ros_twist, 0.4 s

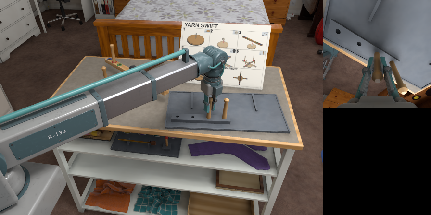R 590 -539 78, 0 0 -100, 64 -77 0, 15. Base. Camera -293 -534 778, 76 17 -62, 18 -98 -4

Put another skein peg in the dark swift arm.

twist: {linear: {x: 0.005, y: 0.004, z: 0.094}, angular: {x: 0.00, y: 0.00, z: 0.00}}
gripper: {position: 0.000}
cmd_vel: {linear: {x: 0.000, y: 0.000}, angular: {z: 0.000}}
